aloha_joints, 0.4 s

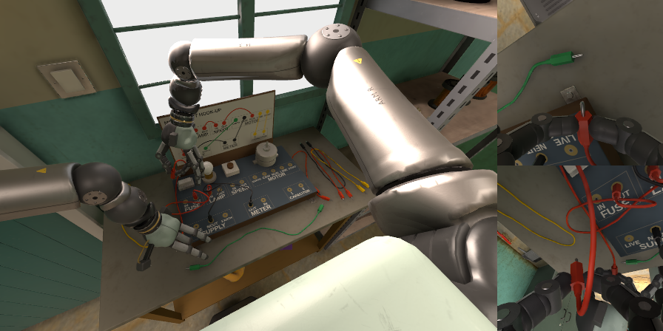R joints 103 18 -104 80 -64 37 -81, 549 20 214, -23 41 -88, -52 -82 -24, 5, tips 0 -15 144, 23 77 145, 0 8 146, -23 78 145. L joints 99 31 -115 121 -57 2 55, 387 71 76, -11 -19 -97, 54 81 -22, 7, tips 0 16 129, 23 -86 141, 0 -8 131, -23 -82 143. Torso joints 758. Base. Head -24 49. Camera 127 -30 662, 60 -27 -76, -41 -91 0
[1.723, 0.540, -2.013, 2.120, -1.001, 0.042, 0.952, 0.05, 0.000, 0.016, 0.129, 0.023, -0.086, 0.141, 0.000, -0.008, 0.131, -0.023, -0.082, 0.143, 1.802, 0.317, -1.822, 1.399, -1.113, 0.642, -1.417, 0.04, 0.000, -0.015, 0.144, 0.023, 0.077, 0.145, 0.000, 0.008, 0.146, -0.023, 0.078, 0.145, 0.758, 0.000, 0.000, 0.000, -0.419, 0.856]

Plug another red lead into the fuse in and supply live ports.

[1.794, 0.722, -2.020, 2.110, -0.916, 0.268, 0.561, 0.00, 0.000, 0.004, 0.122, 0.023, -0.084, 0.142, 0.000, 0.011, 0.118, -0.023, -0.084, 0.142, 1.761, 0.156, -1.929, 1.330, -1.145, 0.496, -1.249, 0.00, 0.000, 0.012, 0.129, 0.023, 0.077, 0.145, 0.000, -0.029, 0.119, -0.023, 0.079, 0.144, 0.758, 0.000, 0.000, 0.000, -0.418, 0.856]
